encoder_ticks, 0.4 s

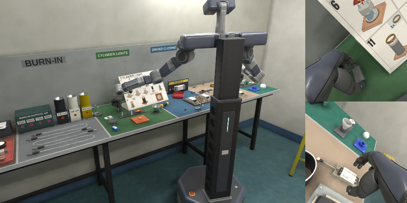R joints 58 48 -69 77 9 -86 75, 533 -449 117, 0 0 -100, 38 -93 0, 57, tips 15 11 124, 24 82 125, 7 83 125, -10 40 66, -21 39 60. L joints 47 55 72 38 -15 -65 -86, 383 676 18, 0 0 -100, -97 -24 0, 25, tips 15 -19 124, 15 -73 125, 6 -44 73, -10 -40 65, -21 -39 59. Torso joints 663. Base. Camera -1352 673 733, 92 -15 -36, -17 -98 -3
2706,2596,1267,2919,2146,1067,2902,57,15,11,124,24,82,125,7,83,125,-10,40,66,-21,39,60,2582,2670,2873,2485,1873,1309,1068,25,15,-19,124,15,-73,125,6,-44,73,-10,-40,65,-21,-39,59,663,0,0,2048

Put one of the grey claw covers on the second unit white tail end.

2709,2596,1268,2917,2146,1071,2899,57,15,11,124,24,82,125,7,83,125,-10,40,66,-21,40,59,2580,2672,2872,2490,1872,1303,1070,9,16,-36,121,17,-57,122,6,-44,69,-10,-40,61,-21,-40,54,663,0,0,2048
